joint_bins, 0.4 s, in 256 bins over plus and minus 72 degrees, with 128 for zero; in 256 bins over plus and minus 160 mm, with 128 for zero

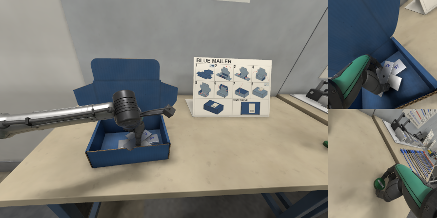R joints 72 91 -60 64 71 -55 36, 463 -767 15, -1 -1 -100, 56 -83 0, 20, tips 15 23 124, 15 72 125, 7 44 64, -10 41 57, -21 40 52. L joints 108 28 -92 105 55 -81 80, 573 4 33, 0 0 -100, -100 0 0, 30, tips 14 -16 124, 14 -76 125, 6 -45 63, -10 -43 56, -22 -41 51. Torso joints 126. Base. Camera 223 -16 378, 83 -16 -53, -16 -99 5

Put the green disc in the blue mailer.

128 129 128 129 128 128 128 14 128 128 128 128 128 128 128 128 128 128 130 127 128 128 128 128 128 128 128 128 128 128 39 128 128 128 128 128 128 128 128 128 128 128 128 128 128 128 128 128 128 128
